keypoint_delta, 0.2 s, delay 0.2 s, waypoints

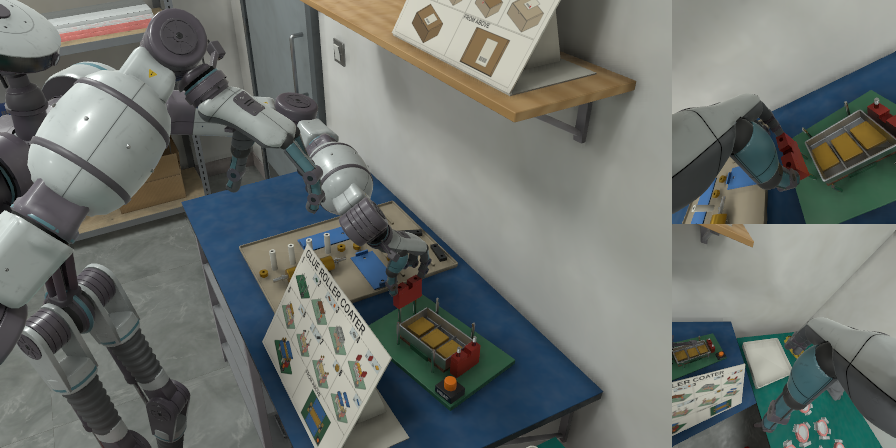R -125 473 809, 0 100 1, 93 0 -38, 119, tips 21 -14 152, 30 130 154, 6 130 155. L 119 961 1165, -1 100 3, -80 1 -60, 47, tips 22 -12 153, 22 -102 155, 9 -56 78. Base. Camera 1118, -3 56 83, 100 6 0

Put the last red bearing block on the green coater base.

R500500500500500500500500500 L500509501512500507488500489t502475497i503525497m500501501 B500500500
